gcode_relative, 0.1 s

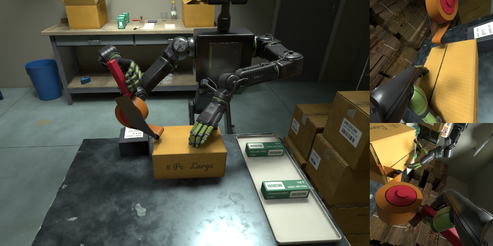R 516 -427 327, 95 -10 -28, 13 99 8, 14, tips 24 31 124, 18 61 126, 4 57 125, -12 53 118, -28 54 109. L 531 -157 127, 0 -3 -100, -68 73 -2, 96, tips 16 26 116, 21 -118 116, 4 -119 117, -12 -120 114, -29 -116 93. Base. Camera 1319 -288 680, -85 6 -53, 7 100 0

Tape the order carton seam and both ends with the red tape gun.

T1 G91 G1 X-0.1 Y10.6 Z1.8 A-3.4 B0.1 C0.2 S0.4
T1 M100 (thumb) -1.4 -0.4 0.0
T1 M100 (ring) 0.0 1.4 0.5
